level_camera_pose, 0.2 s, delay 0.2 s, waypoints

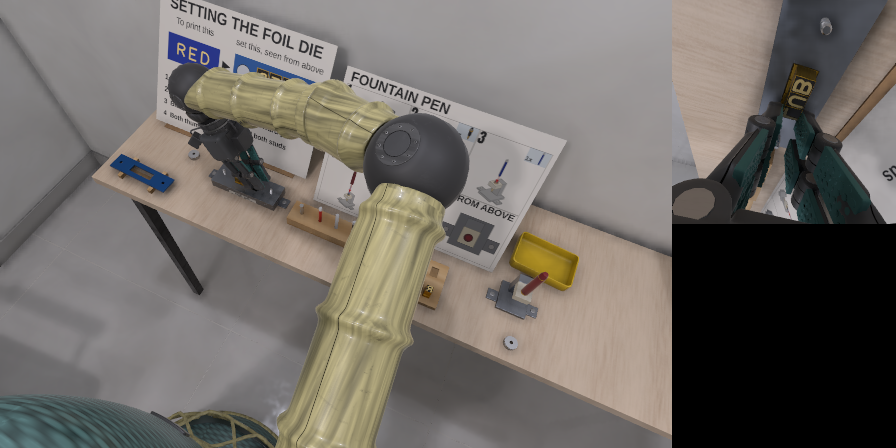R -141 745 552, 39 91 -18, 41 0 91, 14. Base. Camera 801, 4 86 51, 100 -5 0
R465686388539591482541500591014 B500500500

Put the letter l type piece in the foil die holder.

R465687388538591482541500591024
